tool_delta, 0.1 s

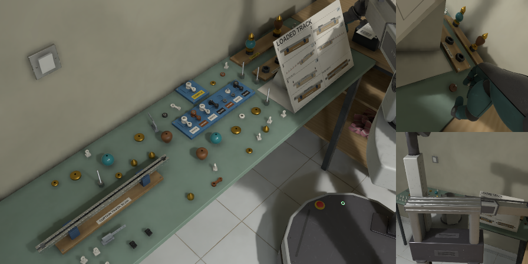R 615 1175 1627, 0 100 -1, -96 0 27, 15, tips 17 24 104, 17 71 106, 7 37 87, -8 31 78, -19 33 70. Base. Camera 1203, 0 74 67, 100 0 0

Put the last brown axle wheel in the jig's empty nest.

R504503503500500500499t500500501i500500500m500500499r500500499l500500500 B500500500
